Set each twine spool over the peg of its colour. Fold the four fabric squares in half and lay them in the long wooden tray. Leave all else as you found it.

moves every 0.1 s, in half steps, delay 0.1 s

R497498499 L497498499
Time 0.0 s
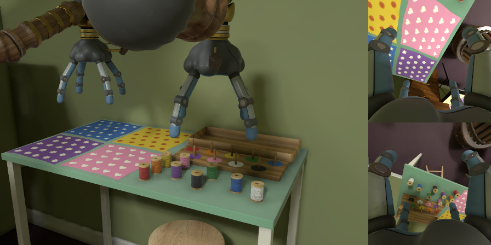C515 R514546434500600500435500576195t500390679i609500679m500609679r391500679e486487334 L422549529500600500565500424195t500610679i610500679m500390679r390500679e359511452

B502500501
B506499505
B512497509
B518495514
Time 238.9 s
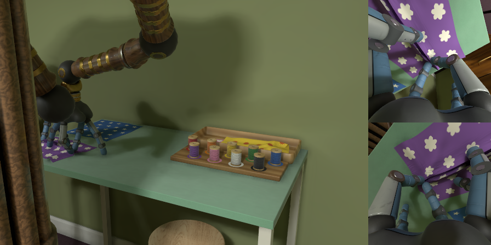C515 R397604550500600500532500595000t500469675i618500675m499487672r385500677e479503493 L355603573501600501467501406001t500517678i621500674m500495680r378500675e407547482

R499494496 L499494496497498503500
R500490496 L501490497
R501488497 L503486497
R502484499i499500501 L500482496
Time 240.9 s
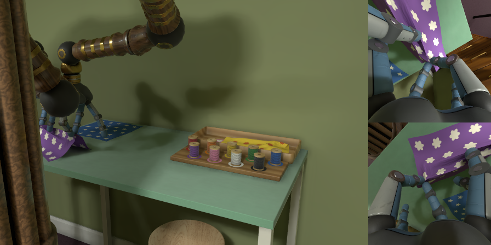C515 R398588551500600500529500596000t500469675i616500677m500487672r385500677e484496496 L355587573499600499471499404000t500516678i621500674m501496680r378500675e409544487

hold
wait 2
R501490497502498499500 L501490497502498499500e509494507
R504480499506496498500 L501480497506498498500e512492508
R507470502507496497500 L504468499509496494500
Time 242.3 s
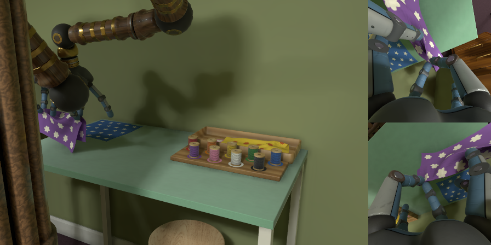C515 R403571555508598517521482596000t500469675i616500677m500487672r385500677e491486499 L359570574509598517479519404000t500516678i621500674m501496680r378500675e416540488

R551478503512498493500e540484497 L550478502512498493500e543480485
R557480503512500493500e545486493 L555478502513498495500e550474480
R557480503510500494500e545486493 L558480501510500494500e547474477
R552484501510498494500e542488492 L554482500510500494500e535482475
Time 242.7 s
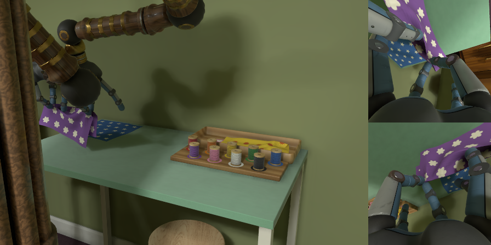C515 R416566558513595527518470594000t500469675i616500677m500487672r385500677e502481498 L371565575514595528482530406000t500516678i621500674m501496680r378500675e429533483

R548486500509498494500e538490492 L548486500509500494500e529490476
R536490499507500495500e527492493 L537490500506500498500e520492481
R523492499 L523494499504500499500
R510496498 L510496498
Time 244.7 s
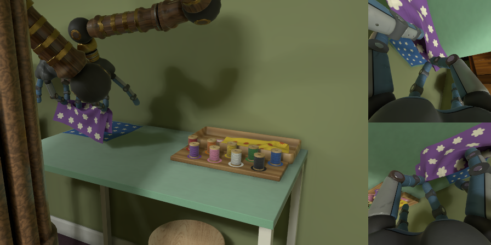C515 R426563559517593534516464592000t500469675i616500677m500487672r385500677e509479496 L382562577517593534483536408000t500516678i621500674m501496680r378500675e434531478

R540480521 L539484523503502501500
R550478528504502499500e531482492 L550480529504502500500
R557476529504502499500e533480491 L559480535506502498500
R562476531504504500500e538484487 L566480536506502498500
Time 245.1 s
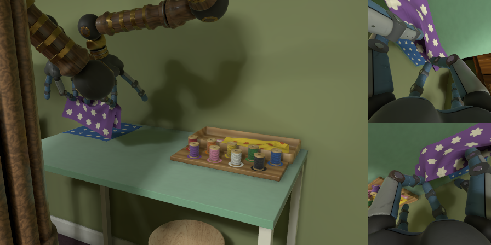C515 R435559564518592535517462591000t500469675i616500677m500487672r385500677e515476495 L391559582517592535482538409000t500516678i621500674m501496680r378500675e437529479

R565480532504504500500e539488484 L566480536504504500500
R564484531504502499500e533486487 L567482534504504500500
R563486529504502499500 L564488531
R563490524504502499500 L565492528506502498500
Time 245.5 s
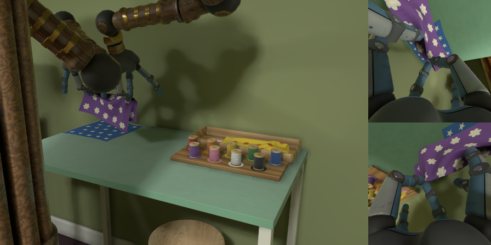C515 R449555572519591537519460589000t500469675i616500677m500487672r385500677e523473492 L405556591519591537480540411000t500516678i621500674m501496680r378500675e442524479

R565494522504502499500 L566494525e519482494
R567496523506502498500 L571494526506502498500e521480494
R572496523 L575494526e517482495
R578496523504502499500 L579496525504500499500e516482496
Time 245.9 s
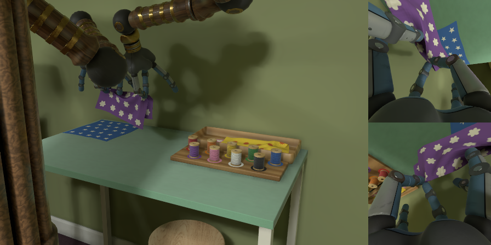C515 R463554578520590540520457588000t500469675i616500677m500487672r385500677e531472488 L420555598520590539480543412000t500516678i621500674m501496680r378500675e446520478

R581496524504502500500 L581496524506502500500e517482495
R582498521504500499500 L582496523
R585496518506500498500e533496476 L584496521506502498500
R584496516e535492473 L585496518
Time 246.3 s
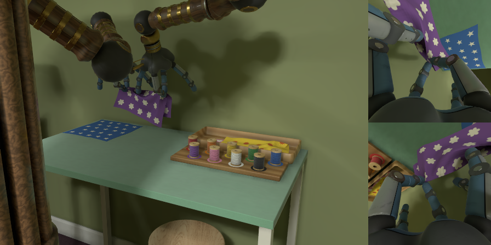C515 R481554583521589541521455587000t500469675i616500677m500487672r385500677e539471482 L439554604521589541479545413000t500516678i621500674m501496680r378500675e450516477

R582496512504502499500e531496475 L585498514504500499500
R581498509504502499500e532496472 L584496510506500498500
R581498504 L579496505
R579496499504500499500 L577498499504502499500
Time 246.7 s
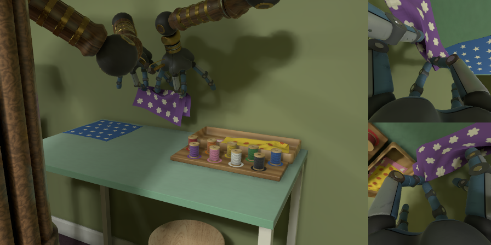C515 R500553587522587544521452585000t500469675i616500677m500487672r385500677e547469476 L458554608522587544479548415000t500516678i621500674m501496680r378500675e453512475

R574498492 L575498494
R572498486502502499500e530498467 L573498488503500497500e513484490
R573498484502502499500e530494467 L573498484e515482488
R575498483e530498462 L576500481e511486489
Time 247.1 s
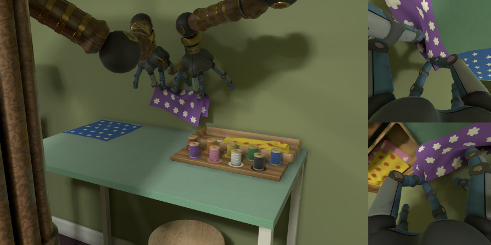C515 R518553586523586545521450584000t500469675i616500677m500487672r385500677e555468467 L476554607522586545479549416000t500516678i621500674m501496680r378500675e456510472

R578500480502502499500e531502460 L578500480502500499500e510488492
R581502476e531502458 L580500479504500499500e512486491
R582502474502500499500e530502456 L583500476e512484491
R582500474502500499500e528500457 L582500474e511484496
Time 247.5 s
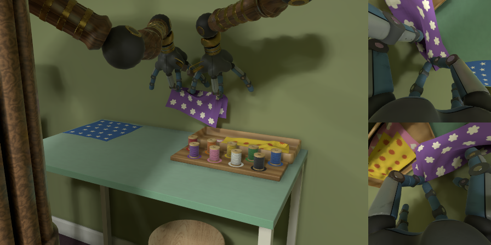C515 R536554582523586546522449583000t500469675i616500677m500487672r385500677e563468458 L494554603523586546479551416000t500516678i621500674m501496680r378500675e458507468

R582500474502502499500e526500457 L580500473502502499500e510484498
R580500473e522502459 L577502472e508484499
R575500472502500499500e521502460 L575502472501500497500e507484502
R571502472e518502463 L571502472501500497500e508484503
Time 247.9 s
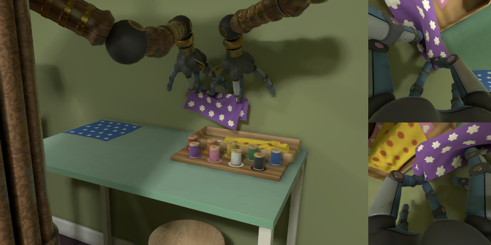C515 R557555575524585547522448583000t500469675i616500677m500487672r385500677e571467445 L515555597523585547479552417000t500516678i621500674m501496680r378500675e461502466

R567502473e515502468 L566502472e509484505
R561502474e512502471 L561502474
R554502474e510502477 L555502476
R549502476e508504477 L550502474
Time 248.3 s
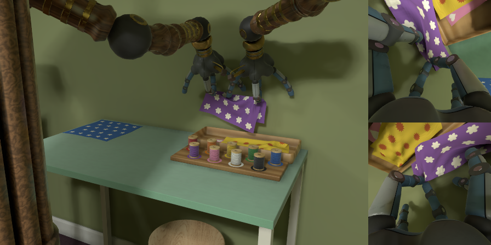C515 R570555570524585548522448582000t500469675i616500677m500487672r385500677e574467438 L528556592523585547479552417000t500516678i621500674m501496680r378500675e463500465

R548504474e508504477 L545504473
R548506474e507504480 L546506475
R548506474e506506478 L546508475
R542506477e505510479 L544506476
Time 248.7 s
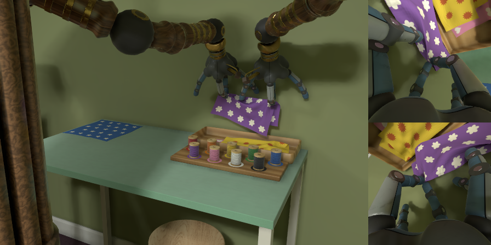C515 R584557564524585548522448582000t500469675i616500677m500487672r385500677e577467431 L541558586523585547480552417000t500516678i621500674m501496680r378500675e464497467

R539508478e503508481 L539508478
R535508480e502508488 L533508480
R528506484e501508491 L526506483
R519504488e500506494 L519502488
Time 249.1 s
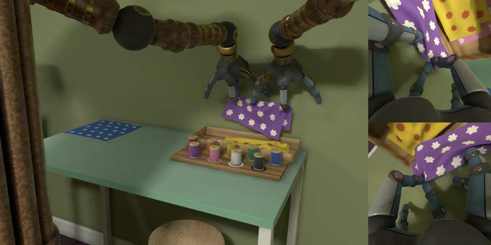C515 R592559561523585548522448582000t500469675i616500677m500487672r385500677e578467427 L550560582523585548479552417000t500516678i621500674m501496680r378500675e465495468

R512500491e499504503 L510500492
L502498495
hold
hold
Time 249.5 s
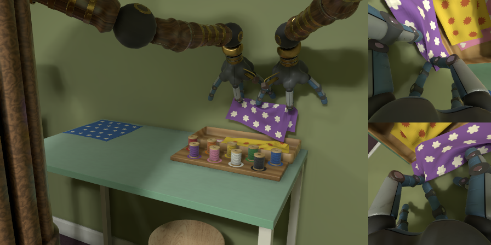C515 R595560559524585548522448582000t500469675i616500677m500487672r385500677e579468426 L553561581524585547480552417000t500516678i621500674m501496680r378500675e465494470

R497498499
hold
hold
R493498498
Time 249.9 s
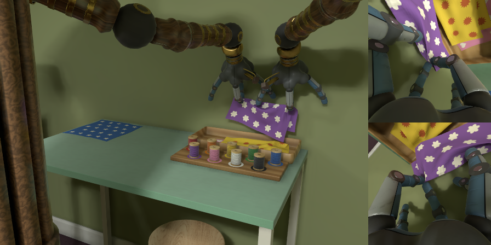C515 R595560559524585547522448582000t500469675i616500677m500487672r385500677e578468426 L553561580524585547479552417000t500516678i621500674m501496680r378500675e465494470

L493496498
hold
R496496500
hold
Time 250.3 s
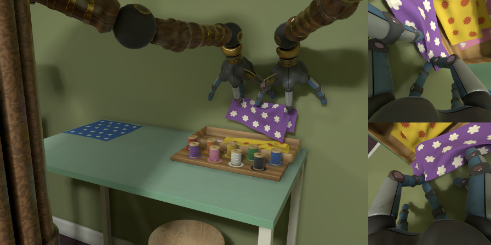C515 R595560559524585548522448582000t500469675i616500677m500487672r385500677e578468426 L553561580524585547479552417000t500516678i621500674m501496680r378500675e465494469

L496498500
hold
hold
hold
hold
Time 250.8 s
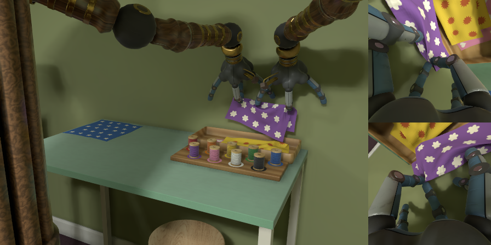C515 R595560559524585548522448582000t500469675i616500677m500487672r385500677e578468426 L553561581524585547479552417000t500516678i621500674m501496680r378500675e465494469

hold
hold
R497502499 L497502497
R497508499 L495508498
R497514497498502501500 L495512498498500501500
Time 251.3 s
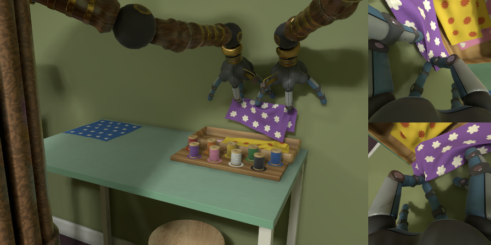C515 R595561559524585547522448582000t500469675i616500677m500487672r385500677e578469426 L553562580524585547479552417000t500516678i621500674m501496680r378500675e465495469

R494516496 L495514498496500501500
R491514495496500501500 L492514497496500501500
R491512488496500501500 L491512495496500501500
R487512484494500502500 L491510493496500501500
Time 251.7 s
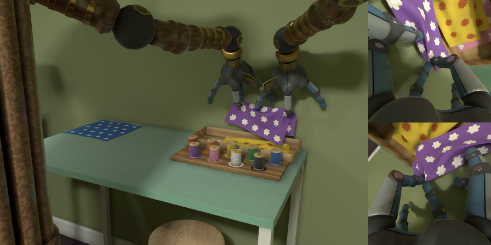C515 R594565558523586545523450583000t500469675i616500677m500487672r385500677e578470426 L552565580523586545479550416000t500516678i621500674m501496680r378500675e464495471

R484514481494500502500 L490510491494500502500
R482512481494500502500e498502505 L489510489494500502500
R484510481494500502500e499500503 L488508492494500502500
R485504484e499502503 L491506493
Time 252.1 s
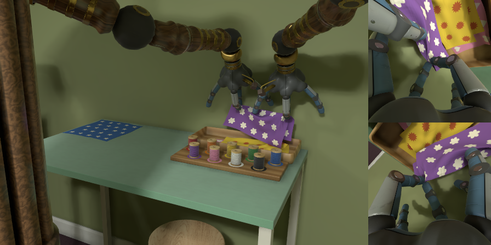C515 R592568554522588542524453585000t500469675i616500677m500487672r385500677e578470426 L551568579522588543478547414000t500516678i621500674m501496680r378500675e464495472

R489504487498500501500 L493502494498500501500
L495500493
hold
L496498500
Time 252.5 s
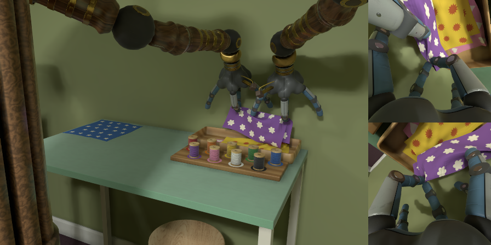C515 R590569552521589541524455586000t500469675i616500677m500487672r385500677e578470425 L550569577521589541478545413000t500516678i621500674m501496680r378500675e464495472

hold
hold
hold
hold
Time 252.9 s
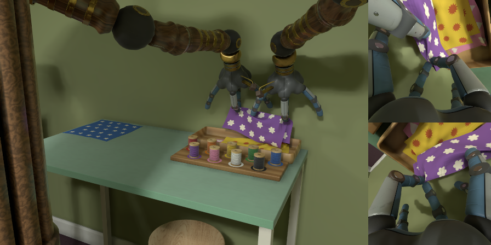C515 R590569552521589541524455586000t500469675i616500677m500487672r385500677e578470425 L550569578521589541478545413000t500516678i621500674m501496680r378500675e464495472

hold
hold
hold
hold
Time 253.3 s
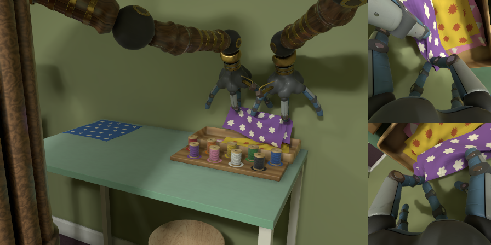C515 R590569552521589541524455586000t500469675i616500677m500487672r385500677e578470425 L550569578521589541478545413000t500516678i621500674m501496680r378500675e464495472

R497498503 L494498500
R496498512502500499500 L493498505502500499500
R495498521506500498500 L491498510506500498500
R497500525507500495500 L488500513507500497500
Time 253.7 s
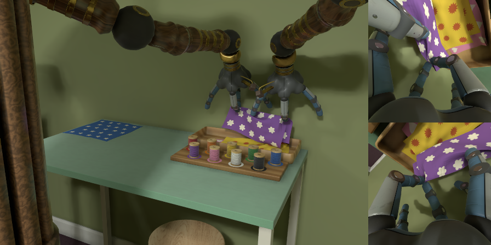C515 R590569553521589541524454586000t500469675i616500677m500487672r385500677e578471426 L550569578521589541478545414000t500516678i621500674m501496680r378500675e464495472

R498500527507500495500 L487502516507500497500
R496500527507500497500 L487500516507500495500
R494500522506500498500 L487502511505500496500
R493500516 L488504509504500499500
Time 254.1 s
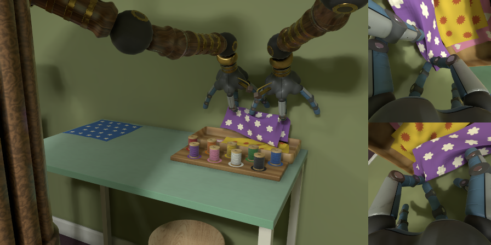C515 R590570560523586546523450583000t500469675i616500677m500487672r385500677e576474429 L548570582523586546479550416000t500516678i621500674m501496680r378500675e462498471

R492504507 L489506504
R493508503 L490508502
R491512499e494506513 L491512499
R491514499 L490514497498500501500
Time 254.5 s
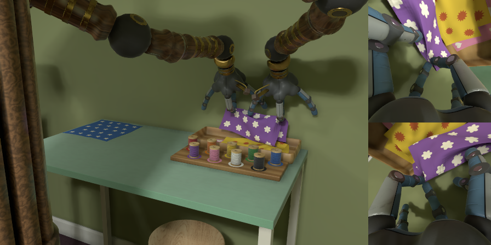C515 R589572562524585546523449583000t500469675i616500677m500487672r385500677e575475431 L546572584523585547479552417000t500516678i621500674m501496680r378500675e462500471

R493512498498500501500 L490512497
R495508498 L493508498
hold
hold
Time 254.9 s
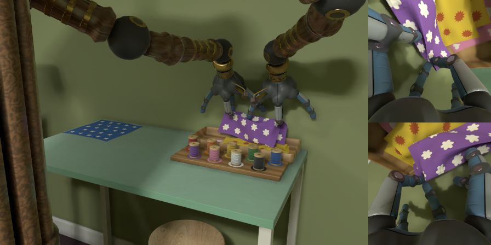C515 R588575562523586546523450583000t500469675i616500677m500487672r385500677e575476432 L545575583523586546479551416000t500516678i621500674m501496680r378500675e461501471

hold
R497498499
hold
R496498500
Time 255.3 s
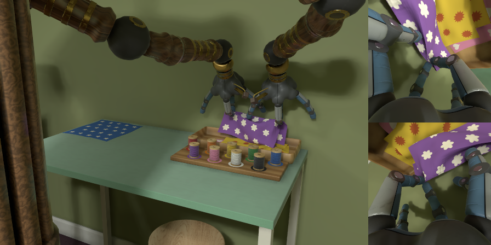C515 R588575562523586546523450583000t500469675i616500677m500487672r385500677e574476432 L545575583523586546479551417000t500516678i621500674m501496680r378500675e461501471

hold
hold
hold
hold
R496500495 L494502496498500501500
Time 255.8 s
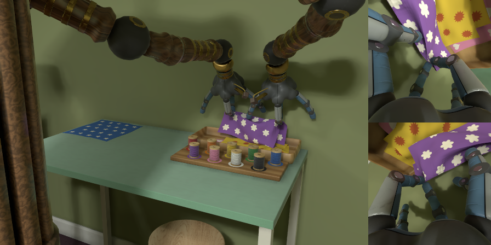C515 R588575562523586546523450583000t500469675i616500677m500487672r385500677e574476432 L545575583523586546479551417000t500516678i621500674m501496680r378500675e461501471

R492504490498500501500 L492506490496500501500
R488510485494500502500 L488510485496500500500
R484512483494498502500 L486512482494500502500
R484514481494498502500 L484514481493500503500
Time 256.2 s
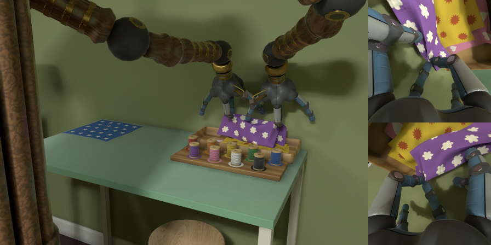C515 R586577560522587543523452585000t500469675i616500677m500487672r385500677e575477431 L544578581522587543478548415000t500516678i621500674m501496680r378500675e461502470

R486514480493500503500 L484516481493500503500
R486514482491500506500 L484516483491500504500e503490514
R487514484491500506500 L487514484491500504500
R487516484491500504500 L489514483491500506500
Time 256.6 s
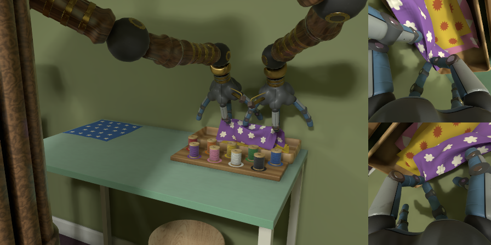C515 R584581556519590539524457587000t500469675i616500677m500487672r385500677e574478431 L541581577520590538477542412000t500516678i621500674m501496680r378500675e461502470

R486516482491500504500e493502516 L486516482490500506500
R488516481491500504500 L487514484490500506500
R489514483489500504500 L488514485491498504500
R487516484488500507500 L490516485489500504500
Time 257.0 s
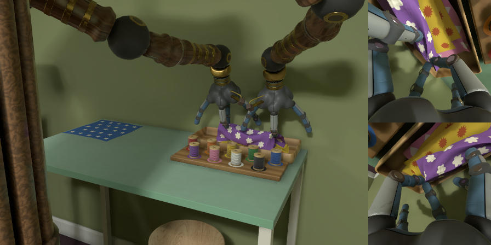C515 R581585552516593532525464590000t500469675i616500677m500487672r385500677e574478432 L539585574516593532476535410000t500516678i621500674m501496680r378500675e461501472

R490516485490500506500 L490516485487500505500
R491518484489500504500 L490514485488500507500
R491516484487500505500 L490514485490500506500
R491510488491500504500 L490510487491500504500
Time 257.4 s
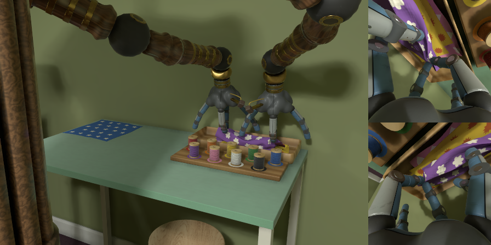C515 R579590548512596524527474593000t500469675i616500677m500487672r385500677e573479435 L538590570512596524475526407000t500516678i621500674m501496680r378500675e460500476

R492506490494500502500 L490506491493500503500
hold
hold
hold
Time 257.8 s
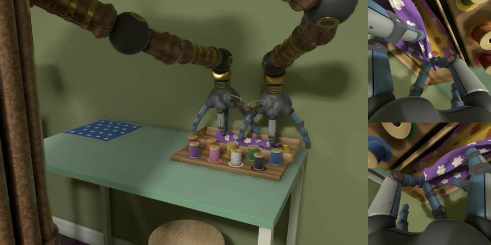C515 R578591547510597520527477594000t500469675i616500677m500487672r385500677e572480436 L537591569510598520474521406000t500516678i621500674m501496680r378500675e460499479

hold
R496498495 L493498494
R494500491 L491498488
R492500486 L488496481502500499500
R491498484e502498499 L485496478
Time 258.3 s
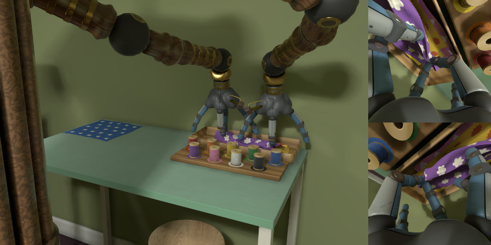C515 R578592546510597520527478594000t500469675i616500677m500487672r385500677e572480436 L536591567510598520474522406000t500516678i621500674m501496680r378500675e460499478

R491498484498502501500 L486498482
R492498490 L490496487
R493498494500500500500 L493498492
R497498497
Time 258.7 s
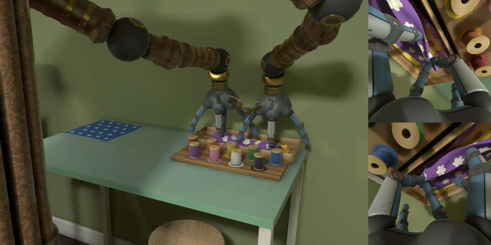C515 R577592543510598520528478593000t500469675i616500677m500487672r385500677e573479434 L534591564510597520474522406000t500516678i621500674m501496680r378500675e460502470

hold
hold
hold
L497496497
R497496497 L496496495t500497499i506500497m499503497r494500496
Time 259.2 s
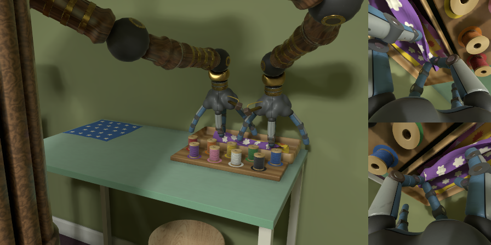C515 R577592543510597520528478593000t500469675i616500677m500487672r385500677e573479433 L534591564510597520474522406000t500516678i621500674m501496680r378500675e460502470

Lt500498500i516500490m499496499r485500490
R497496497 L495496498t500499501i523500484m499490500r484500489
Lt500499501m500490499r484500489
Li511500491r489500491
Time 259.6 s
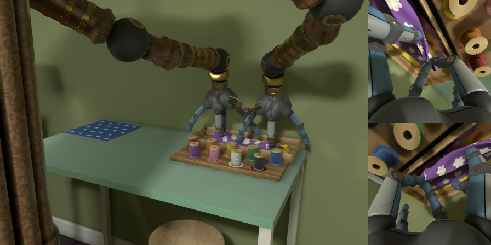C515 R577592543510597520528478593000t500469675i616500677m500487672r385500677e573479433 L534591563510597520474522406002t500514678i635500667m500493679r367500667e460503469

Lm500496500r492500493
Lt500502500i502500498m500496501r495500496
L497498497
R497496497 Lt500503500
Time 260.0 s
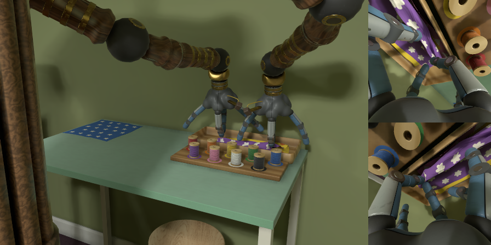C515 R577592543510597520528478593000t500469675i616500677m500487672r385500677e573479433 L534591564510597520474522406009t500514679i645500658m500485678r355500658e461503469

Rm500494496 L497496497t500503500m500497500
R497496497
hold
Rt500504499m500495497 Lt500503500m500497500
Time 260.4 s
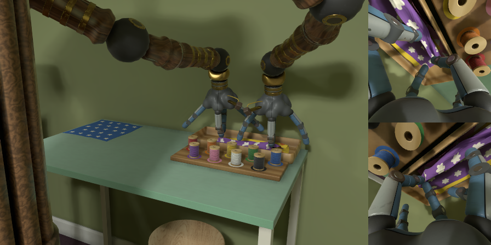C515 R577591542510597520528478593000t500469675i616500677m500487672r385500677e573479433 L534591563510597520474522406017t500518679i646500657m500481679r354500657e461503469

R497496499t500506500i508500496m500504502r492500496 L495496498t500503500m500497500
Rt500508502i517500491m500520507r483500491
Rt500510502i528500481m500529506r477500486
Rt500506502i523500484m500530504r482500489 Lt500503500m500497500
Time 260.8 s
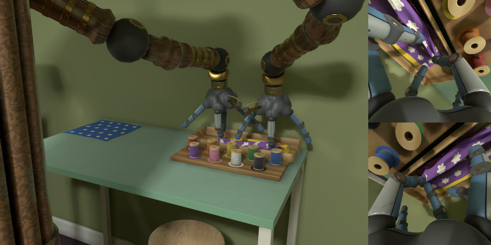C515 R577591542510597520528478593001t500474677i626500672m500495675r374500672e573479433 L534590563510597520474522406022t500521679i646500657m500479679r354500657e461503469

R496496500t500500502m500524504r486500490 Lt500503500m500497500
R495494498t500502501i506500495m500511502r490500493 L497496497
R497494497t500497500i502500498m500509501 L497494497t500504500m500496500
Rt500499500m500504500r497500497 L497494497t500503500
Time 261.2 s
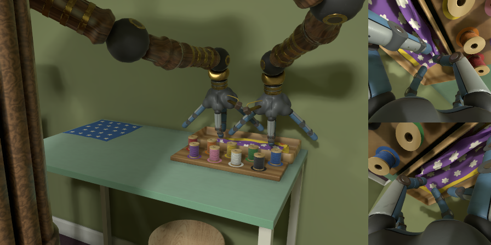C515 R576591542510597520528478593023t500478679i645500658m500521679r356500659e574479433 L534590563510597520474522406028t500524679i646500657m500476679r354500657e461503469

R497494497t500492500m500509500 L495494498t500505500m500494500
R497490497t500498500m500503500r498500498 L495492498t500502500m500497500
R495482498t500493500m500507500r495500496 L495484498t500505500m500494500
R495472498t500498500m500503500r495500496 L495472498t500503500m500497500
